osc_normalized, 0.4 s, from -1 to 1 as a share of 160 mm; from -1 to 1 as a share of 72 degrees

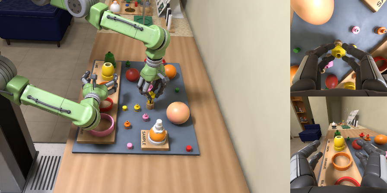R 399 -13 980, 9 99 -11, 100 -9 0, 93, tips 19 -55 147, 18 55 147, -18 55 146, -18 -55 147. L 604 -67 949, 0 0 -100, -86 -51 0, 16, tips 19 15 146, 18 -17 146, -18 -18 146, -18 17 146. Base. Camera 519 -843 1604, 6 76 -65, 100 -3 6

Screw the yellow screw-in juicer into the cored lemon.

[0.000, -0.003, 0.000, 0.000, 0.000, 0.000, -0.48, 0.000, 0.000, 0.000, 0.000, 0.000, 0.000, 0.000, 0.000, 0.000, 0.000, 0.000, 0.000, -0.283, 0.276, 0.218, -0.001, -0.006, 0.193, 0.97, 0.000, 0.000, 0.000, 0.000, -0.006, -0.002, 0.000, 0.000, 0.000, 0.000, 0.000, 0.000, 0.000, 0.000, 0.000]
